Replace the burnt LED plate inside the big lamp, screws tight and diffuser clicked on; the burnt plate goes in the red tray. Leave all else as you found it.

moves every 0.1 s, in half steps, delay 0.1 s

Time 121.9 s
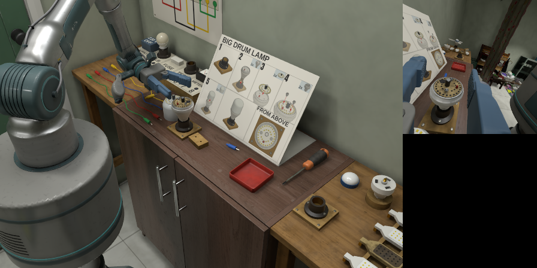C538 R471673526561511422421500438080e420581538

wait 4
R504500500500500500488
R508500504500500500460
R515502511500500500460
R523504517500500500461
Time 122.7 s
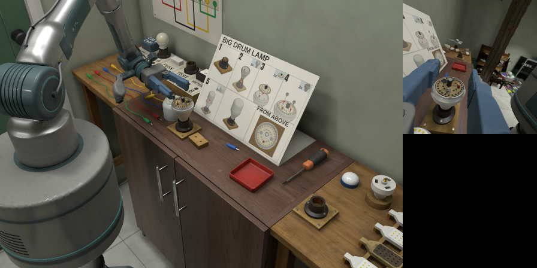C538 R472673527561510422421500439046e420581538

R525510517
R521514515
R512520507
R504524502
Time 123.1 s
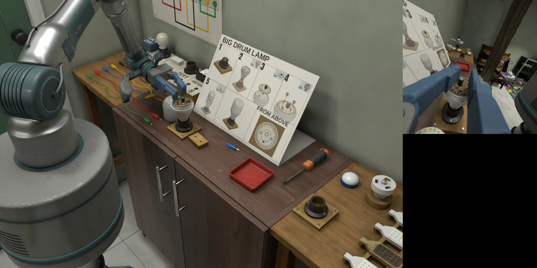C538 R476676531561510421421500439020e423586539

R500520498
R500514498
hold
R502502500
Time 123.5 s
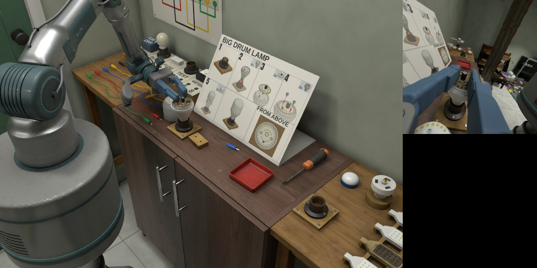C538 R476680531561510421421500439020e424590540

hold
R502500500500500502487
hold
hold
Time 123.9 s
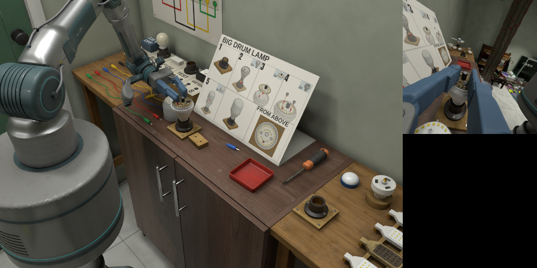C538 R477680532561510421421500439016e424590540

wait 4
R498498496
R498496496
hold
R498494496
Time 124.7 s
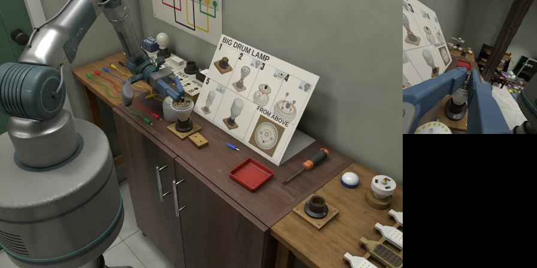C538 R477680532561510421421500439007e424590540

hold
R498492496
R498492496
R500488496
